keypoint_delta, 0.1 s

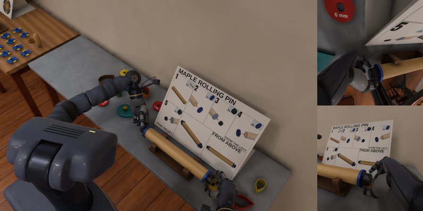R 203 936 427, -32 64 70, 61 -42 67, 29, tips 15 16 124, 15 77 125, 7 44 74, -10 41 65, -21 39 59. L -60 939 671, 7 22 -97, -20 -95 -23, 29, tips 15 -17 124, 15 -77 126, 6 -44 74, -10 -40 66, -21 -39 59. Base. Camera 1795, 0 76 65, 100 0 0

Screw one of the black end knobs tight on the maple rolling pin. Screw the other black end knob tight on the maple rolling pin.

R501500502507494508489507488t500512500i500488500m500499499r500500500l500500500 L501499499501517504495488497t500488500i500512500m500500500r500500500l500500500 B500500500
